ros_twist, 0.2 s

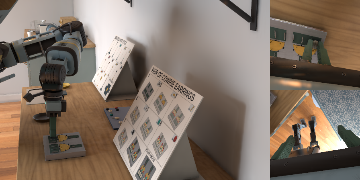R 290 -198 252, 0 0 -100, 0 -100 0, 110. L 376 121 39, -6 -4 -100, -49 87 0, 14. Base. Camera 982 -1059 530, -24 94 -26, 97 25 -2

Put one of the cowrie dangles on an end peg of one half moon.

right_twist: {linear: {x: 0.000, y: 0.000, z: 0.000}, angular: {x: 0.00, y: 0.00, z: 0.00}}
right_gripper: {position: 0.110}
left_twist: {linear: {x: 0.000, y: 0.001, z: -0.004}, angular: {x: 0.00, y: 0.00, z: -0.01}}
left_gripper: {position: 0.029}
cmd_vel: {linear: {x: 0.000, y: 0.000}, angular: {z: 0.00}}
